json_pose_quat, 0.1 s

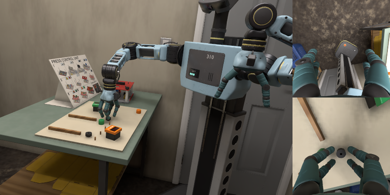R 435 -284 841, 0 0 -100, -92 -40 1, 30, tips 19 -23 131, 19 23 131, -19 23 131, -19 -23 131. L 301 300 1091, 0 0 -100, 48 -88 0, 112, tips 19 66 131, 19 -66 131, -19 -66 131, -19 66 131. Base. Camera 894 606 1237, -59 -76 -28, -80 59 9
{"right": {"position": [0.435, -0.284, 0.841], "rotation": [0.003, 0.836, -0.548, -0.001], "gripper": 0.030, "thumb": [0.019, -0.023, 0.131], "index": [0.019, 0.023, 0.131], "middle": [-0.019, 0.023, 0.131], "ring": [-0.019, -0.023, 0.131]}, "left": {"position": [0.301, 0.300, 1.091], "rotation": [0.001, 0.969, 0.246, -0.001], "gripper": 0.112, "thumb": [0.019, 0.066, 0.131], "index": [0.019, -0.066, 0.131], "middle": [-0.019, -0.066, 0.131], "ring": [-0.019, 0.066, 0.131]}, "base": [0.000, 0.000, 0.000]}

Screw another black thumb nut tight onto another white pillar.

{"right": {"position": [0.435, -0.285, 0.825], "rotation": [0.003, 0.837, -0.548, 0.001], "ring": [-0.019, -0.023, 0.132]}}
